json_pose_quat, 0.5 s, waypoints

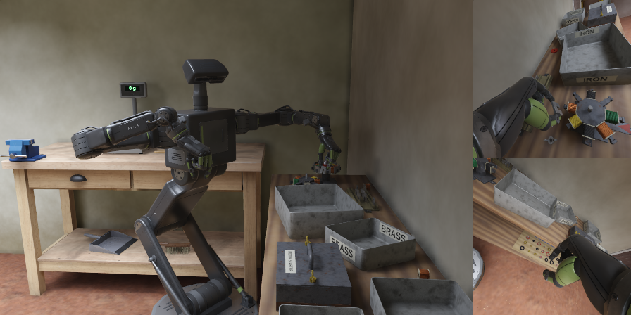R 339 -310 215, -1 0 -100, 87 50 -1, 13, tips 15 27 124, 15 67 126, 7 43 74, -10 40 66, -21 39 60. L 434 335 137, -8 -29 -95, -96 29 -1, 15, tips 14 -26 124, 15 -68 125, 7 -45 62, -10 -43 56, -22 -42 51. Base. Camera 1338 -1224 562, -66 72 -21, 74 67 -2
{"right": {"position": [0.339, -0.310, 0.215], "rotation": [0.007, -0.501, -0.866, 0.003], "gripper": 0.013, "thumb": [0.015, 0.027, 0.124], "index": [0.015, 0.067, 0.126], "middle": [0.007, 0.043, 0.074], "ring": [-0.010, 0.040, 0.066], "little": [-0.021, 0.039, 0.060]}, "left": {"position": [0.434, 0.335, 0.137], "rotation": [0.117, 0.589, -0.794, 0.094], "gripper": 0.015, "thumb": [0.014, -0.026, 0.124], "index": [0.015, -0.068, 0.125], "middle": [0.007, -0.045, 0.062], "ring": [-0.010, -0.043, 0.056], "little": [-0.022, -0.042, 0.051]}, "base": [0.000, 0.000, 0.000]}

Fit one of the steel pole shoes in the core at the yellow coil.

{"right": {"position": [0.338, -0.310, 0.215], "rotation": [0.006, -0.501, -0.866, 0.003], "index": [0.016, 0.067, 0.126], "little": [-0.022, 0.039, 0.060]}, "left": {"position": [0.397, 0.344, 0.120], "rotation": [0.138, 0.640, -0.746, 0.121], "gripper": 0.000, "thumb": [0.015, -0.041, 0.120], "index": [0.017, -0.053, 0.121], "middle": [0.007, -0.044, 0.063], "little": [-0.022, -0.042, 0.050]}}
